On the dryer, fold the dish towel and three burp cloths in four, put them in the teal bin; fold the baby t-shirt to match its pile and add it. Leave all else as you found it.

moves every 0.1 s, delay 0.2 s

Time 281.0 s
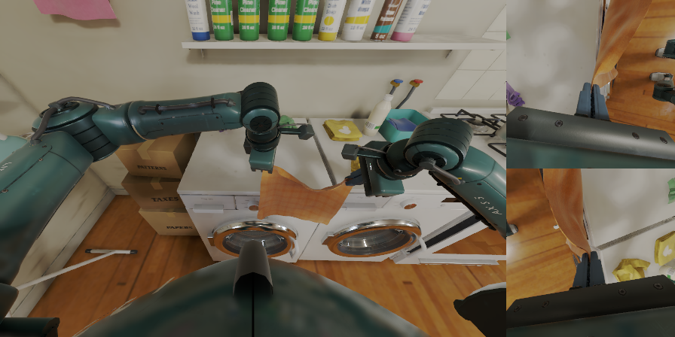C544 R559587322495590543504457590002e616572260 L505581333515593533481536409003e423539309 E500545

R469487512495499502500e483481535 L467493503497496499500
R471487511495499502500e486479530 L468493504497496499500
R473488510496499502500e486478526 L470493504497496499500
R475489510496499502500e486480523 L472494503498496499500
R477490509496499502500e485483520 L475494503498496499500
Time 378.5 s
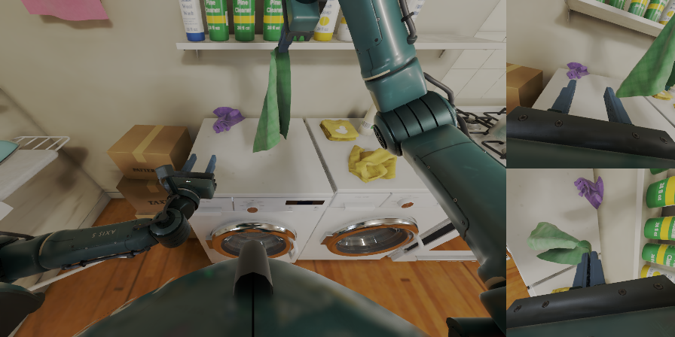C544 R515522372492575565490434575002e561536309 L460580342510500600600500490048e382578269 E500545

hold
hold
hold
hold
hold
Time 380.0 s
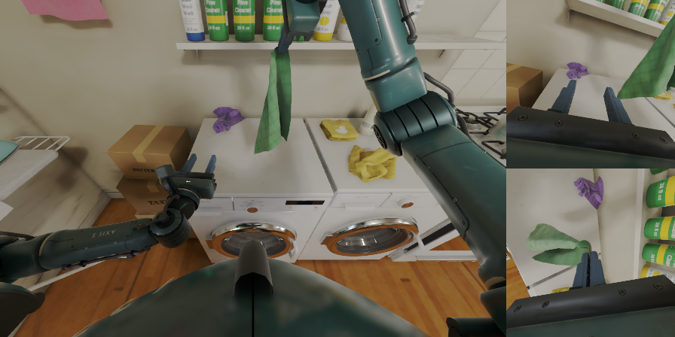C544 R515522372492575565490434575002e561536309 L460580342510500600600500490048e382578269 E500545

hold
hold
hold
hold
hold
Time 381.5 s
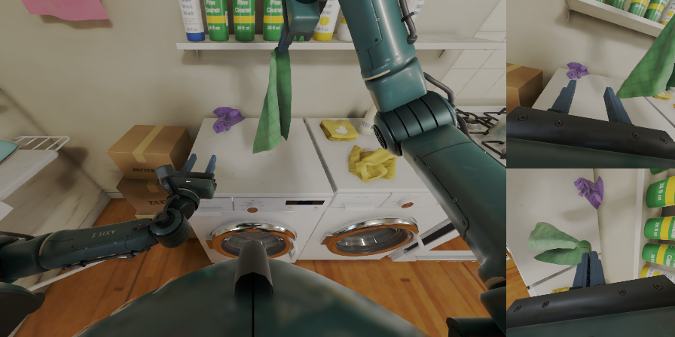C544 R515522372492575565490434575002e561536309 L460580342510500600600500490048e382578269 E500545

hold
hold
hold
hold
L501500500
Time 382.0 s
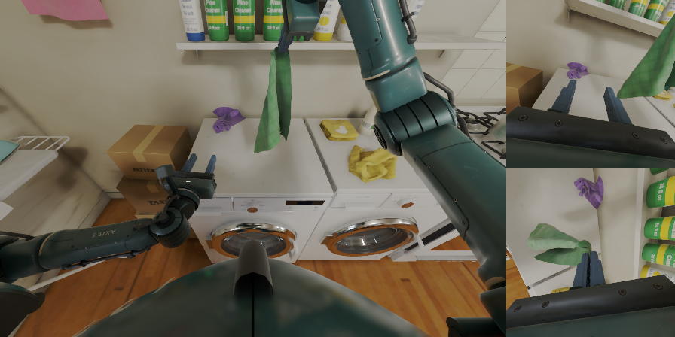C544 R515522372492575565490434575002e561536309 L460580342510500600600500490048e382578269 E500545

L508499500
L516498500499500500497
L524497500499499500500
L529496501499499500500
L534495501498499500500e533514522
L537494500498499500495e538512524
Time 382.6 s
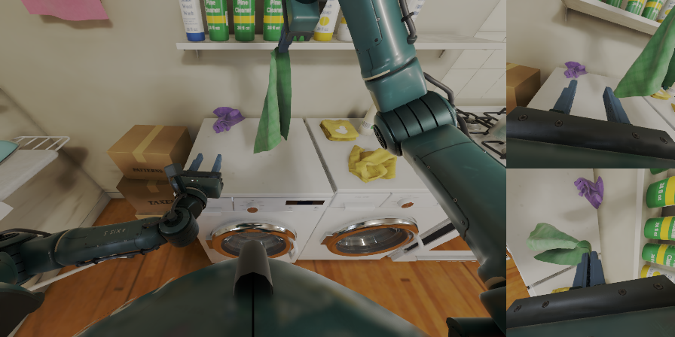C544 R515522372492575565490434575002e561536309 L466580342509501600600500491045e388582273 E500545

L541494500498499500500e543512523
L543494500498499501496e547512521
L544494500498499501500e549509519
L545494501498499500500e550506516
L544494505497499500500e550502514
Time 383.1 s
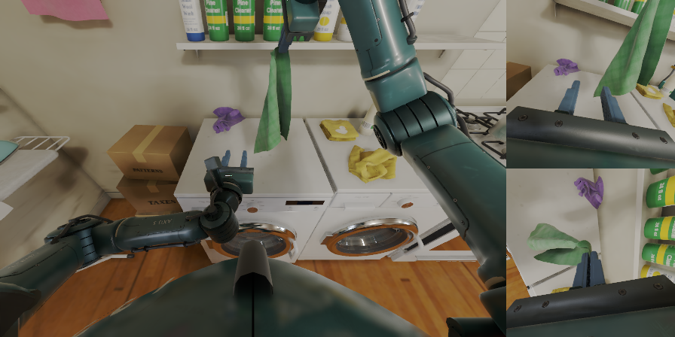C544 R515522372492575565490434575002e561536309 L486577342507505600600500493036e409589284 E500545

L543495508496498500496e549499512
L540495509496498500500e546497510
L538495509497498500500e543494507
L534496508497499500500e538493505
L530496507497499500500e533493503
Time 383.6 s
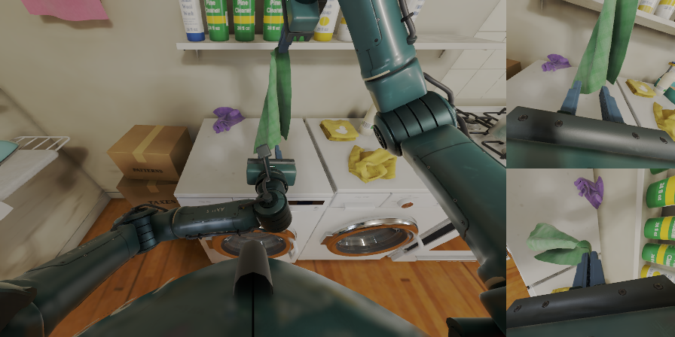C544 R515522372492575565490434575002e561536309 L507574344504510599600500496032e436590291 E500545

L524498506497499500500e527494502
L519498505498499500497
L511498503
hold
hold
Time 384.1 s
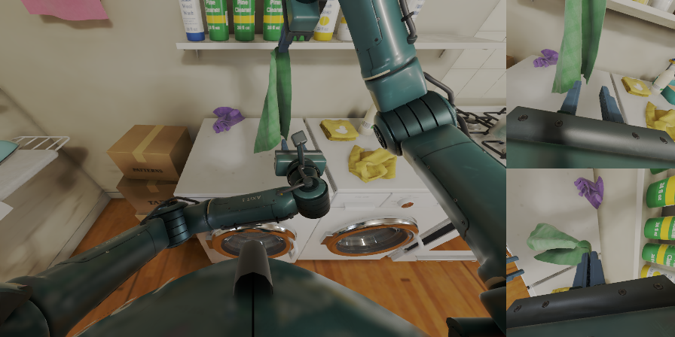C544 R515522372492575565490434575002e561536309 L524572348501516599600500499029e452586292 E500545

hold
hold
hold
L498503506500500500497
L497506512500500500495
L496507515
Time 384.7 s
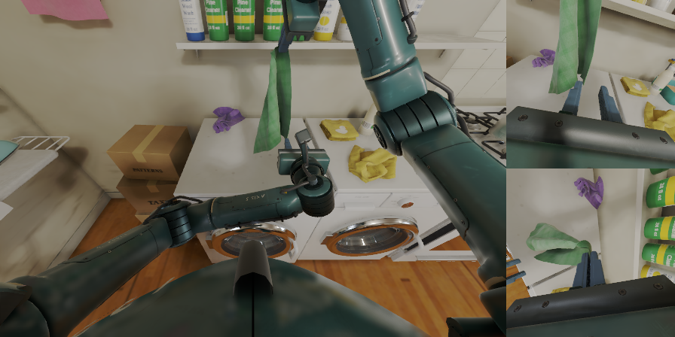C544 R515522372492575565490434575002e561536309 L525572349501516599600500499029e453586292 E500545

L496506514
L497504513
L499503513500500500497
L500502513
L501502513
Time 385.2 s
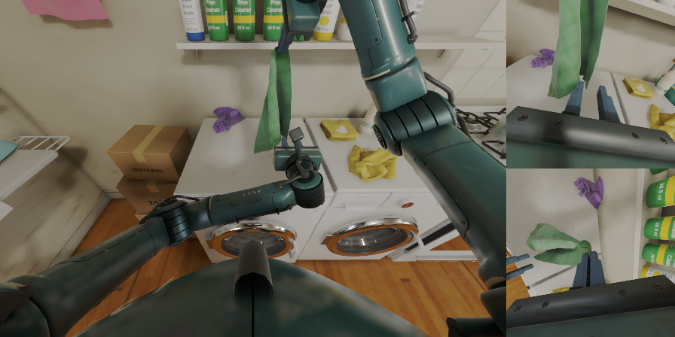C544 R515522372492575565490434575002e561536309 L523575355501516599600500499024e451586293 E500545

L500502513e499494504
L500502512500500500493
L500501510
L501501506
hold
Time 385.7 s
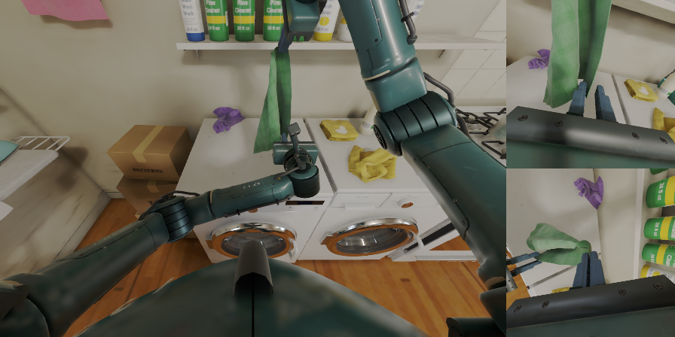C544 R515522372492575565490434575002e561536309 L523576362501516599600500499014e451584294 E500545

hold
L499500500500500500486
hold
hold
hold
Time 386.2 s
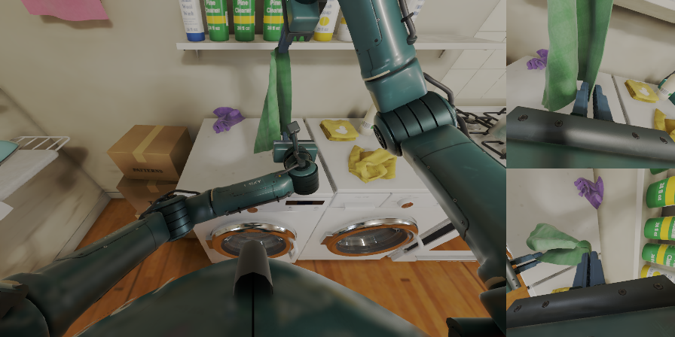C544 R515522372492575565490434575002e561536309 L524577364501516599600500499005e451584294 E500545

hold
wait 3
R500500499500502501500 L499500499499501501500
R500501499499504503500e502497500 L498499499499502502500
R500502498499505504500 L496498498498502502500
R501502498499506504500e506498499 L496498498498503502500
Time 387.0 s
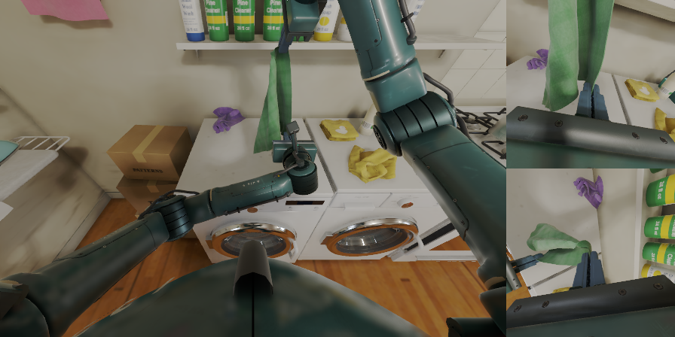C544 R515522372492575565492434575002e561536309 L523577364501516599600501498002e451584294 E500545

R501502498499507504500 L495498498498503503500
R501501498498507504500e504496499 L495498498498503504500
R500502497498508505500e505495499 L495497497497503504500
R501502497498509506500e506493499 L494497497497503504500
R501502497498509506500e508494498 L494497496497504504500
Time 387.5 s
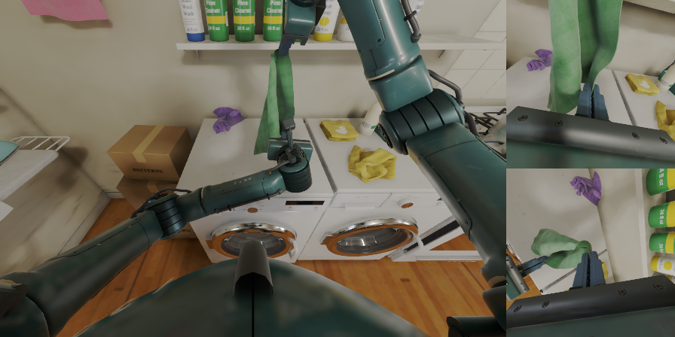C544 R515523371494576564505436576002e563535308 L521576363505520598600505494002e447584295 E500545

R501502497498509506500e508493498 L493497496497504504500
R501502497498510507500e508492498 L493497496497504504500
R501503497498511508500e508492498 L493497496497504505500
R501503496498511508500e507494498 L492498496497504505500
R501503496498511507500e506494498 L492497496496505505500
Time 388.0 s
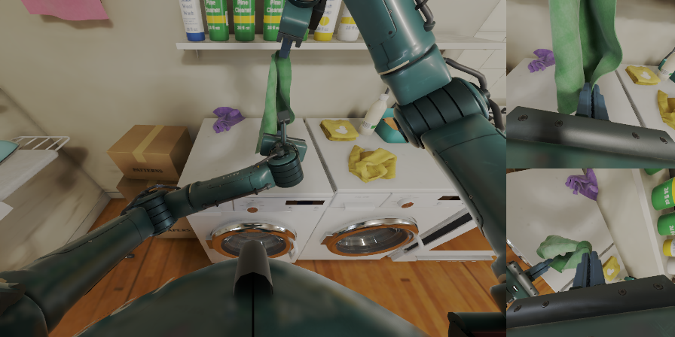C544 R516524369497578563527440575002e567531308 L517574361510526596598513486002e442582297 E500545

R501503496498512508500e506493498 L491497496496505505500
R500503496497513508500e504493498 L491496496496505506500
R501503496497513508500e504493498 L491496496496505506500
R501504496497513509500e505493498 L491496495496505506500
R501504495497513509500e507493497 L491497495496505506500
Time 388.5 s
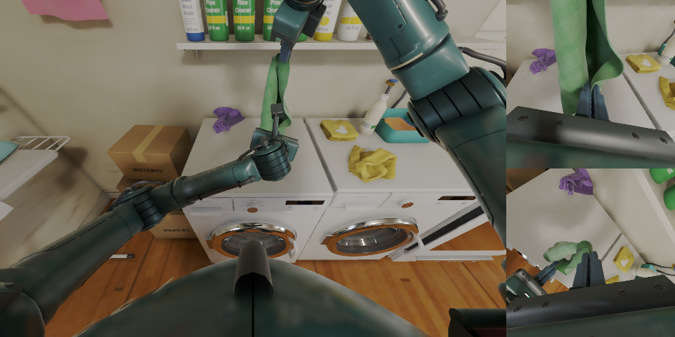C544 R516526367499580561551448568002e570528306 L513572359516534593595521476002e435580298 E500545

R501503495497513510500e507493497 L491496494495506506500
R502504494496512511500e508495497 L490495495495506506500
R503505493495511513500e512497496 L489495495496505506500
R503505493495510514500e513499496 L489495495496505506500
R503505493495510514500e512503497 L489494495495506506500
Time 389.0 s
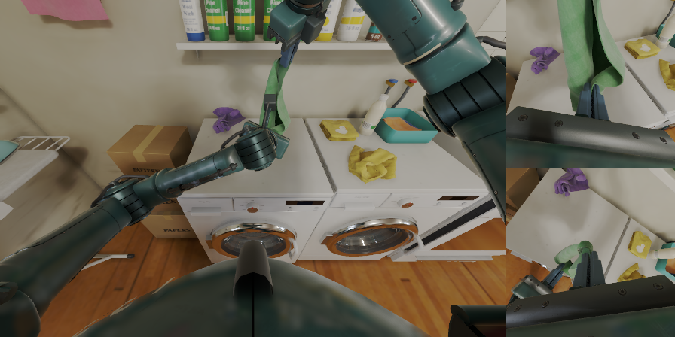C544 R517528364498583556574463556002e573524305 L508570356521543588589528465002e429577300 E500545

R502505493494511513500e509506498 L489494494495506506500
R502505493494511514500e511505497 L489494494496505506500
R502505492494511514500e513504496 L489494494496506507500
R503505492494511514500e513505496 L488494494495506507500
R502505493494511514500 L488494494495506506500
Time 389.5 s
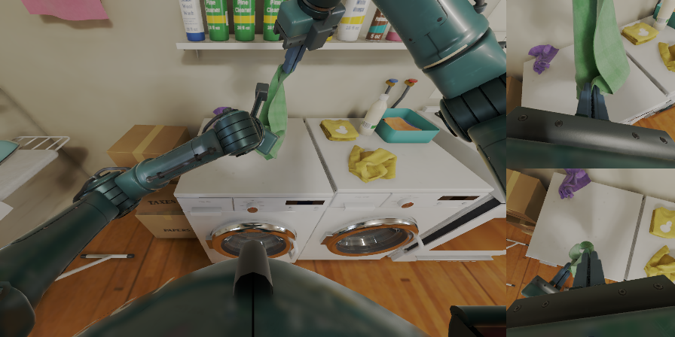C544 R518531361487585550590489542002e579525303 L502567353524552582582535454002e423572301 E500545

R502505493494511515500 L488495495495506506500
R502504493495511515500 L488494495495506507500
R503505493494511514500 L488494494496506507500
R502505493493511513500 L489495493496506507500
R502507492492512513500 L489496494495506507500
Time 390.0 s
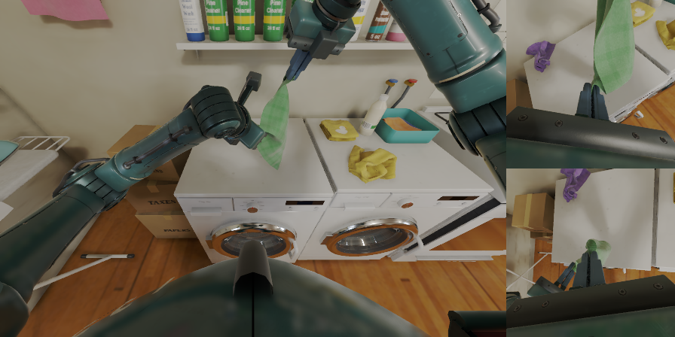C544 R519533357474585546596518522002e585531301 L495563350526562574572539442002e417567302 E500545

R502508491491512513500 L489496494494506507500
R503509491490511512500 L489498494495506507500
R503510491489511511500 L490498493495506507500
R502509491489511511500 L489499493495506507500
R502509490490511511500 L489498494495506507500
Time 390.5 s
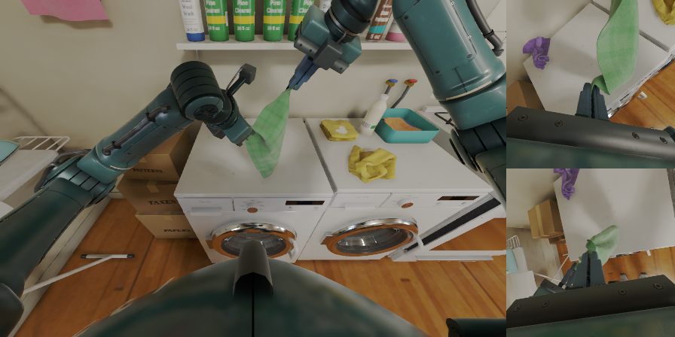C544 R520537352463584539591541497002e590537300 L490562346525571565559542431002e413562302 E500545

R502509491490511511500 L490498494495506507500
R502509491490511512500 L490498493495506507500e492485501
R502508492490511512500 L490499493495506507500e488481500
R502508491490511511500 L489498494495506506500e489483499
R502508492490511510500 L490498494494506506500e490484499
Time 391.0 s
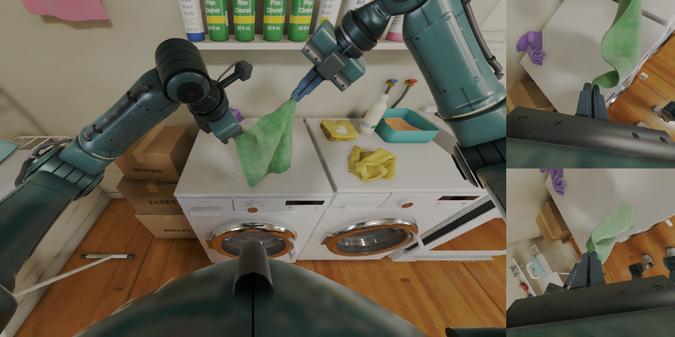C544 R521542347453582533577556470002e594544297 L484560343522580556546542422002e410557303 E500545

R502509492490510511500 L490498494495506507500e490481499
R502508492490510511500 L490499494495506507500e489480498
R502510492489510509500 L491501495495506506500e492484498
R501512494489510508500 L493504496496505505500e494489498
R500514494489509507500 L494506496496505505500
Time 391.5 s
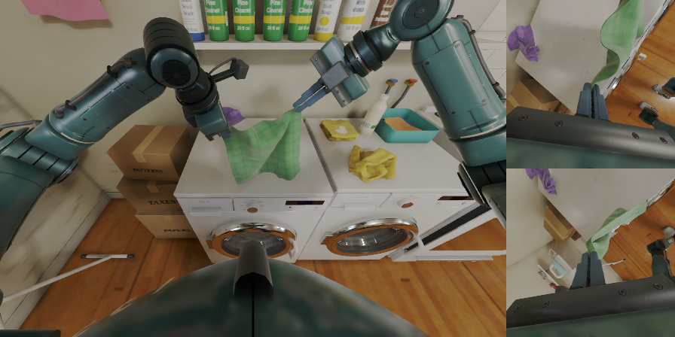C544 R522547343443577528557562446002e599551292 L479560340518587546532539414002e404547302 E500545

R501514494489509507500 L494505496496505505500
R501514494489509507500e504514493 L494506497496505505500e499496498
R501513494489508507500e503514493 L495506497496505505500e498493498
R500513494489508506500 L495506497496504505500e497491499
R501512495490508506500 L494505497497504505500e498491499
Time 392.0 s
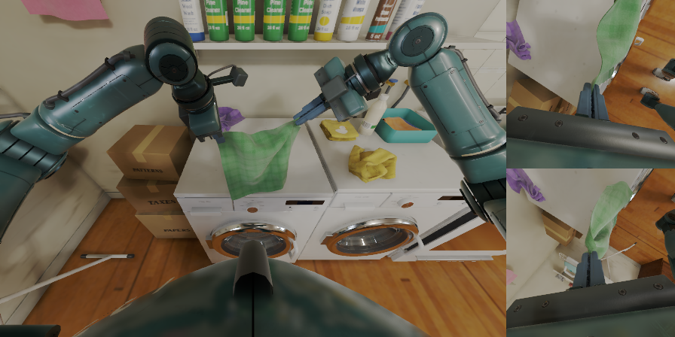C544 R523554340438575523538555426002e602557288 L475562338513591538521535409002e402543301 E500545

R501512495490508506500 L495505497497504505500e497494499
R501511496491507506500 L496505497497504504500e500498500
R500511496491507506500 L496505498497504504500e500497500
R500510496491507505500 L495505498497504504500e499494500
R501509496492506505500 L495503498497504504500e498492499
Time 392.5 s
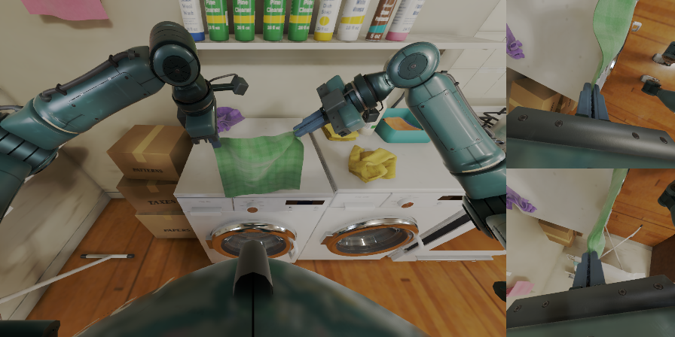C544 R523559337433571520523545414002e604563284 L473565336509594533512532406002e401540301 E500545

R501509496493506505500 L496503498497503503500e498494499
R501509496493505504500 L496503498497503503500e498496499
R500508497493505504500 L496504498498503503500e501496500
R500507497494505503500 L497503498498502503500e500497500
R500507497494505503500 L497503498498502503500e498494499
